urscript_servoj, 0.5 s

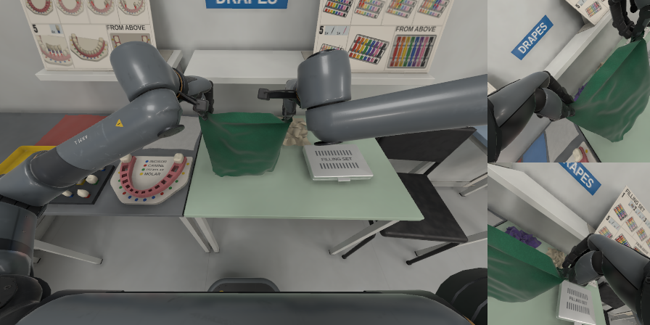R joints 116 78 -111 140 51 -68 106, 535 -122 1114, 20 -1 -98, 97 -14 20, 0, tips 17 42 122, 24 55 124, 6 54 123, -14 43 57. L joints 42 56 -33 136 41 -85 50, 534 103 1117, 21 -2 -98, -93 31 -20, 0, tips 14 -39 124, 24 -52 125, 6 -53 126, -14 -43 56. Torso joints 674. Base. Head 0 52. Camera 125 0 1421, 61 0 -79, 0 -100 0
servoj([2.0186, 1.3680, -1.9371, 2.4433, 0.8867, -1.1878, 1.8431]) # right
rq_move(255) # right
set_thumb([0.017, 0.042, 0.122]) # right
set_index([0.024, 0.055, 0.124]) # right
set_middle([0.006, 0.054, 0.123]) # right
set_ring([-0.014, 0.043, 0.057]) # right
servoj([0.7374, 0.9844, -0.5679, 2.3814, 0.7206, -1.4907, 0.8810]) # left
rq_move(255) # left
set_thumb([0.014, -0.039, 0.124]) # left
set_index([0.024, -0.052, 0.125]) # left
set_middle([0.006, -0.053, 0.126]) # left
set_ring([-0.014, -0.043, 0.056]) # left
set_torso([0.674])
set_base([0.000, 0.000, 0.0000])
set_head([0.0010, 0.9088])

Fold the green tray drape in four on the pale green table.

servoj([2.0061, 1.3597, -1.9374, 2.4187, 0.8853, -1.1874, 1.8563]) # right
set_thumb([0.019, 0.052, 0.118]) # right
set_index([0.023, 0.050, 0.122]) # right
set_middle([0.006, 0.051, 0.121]) # right
set_ring([-0.013, 0.042, 0.057]) # right
servoj([0.7463, 0.9719, -0.5846, 2.3547, 0.7093, -1.4644, 0.8607]) # left
set_thumb([0.019, -0.059, 0.117]) # left
set_index([0.023, -0.040, 0.121]) # left
set_middle([0.006, -0.043, 0.121]) # left
set_ring([-0.013, -0.043, 0.056]) # left
set_base([0.000, 0.000, 0.0003])
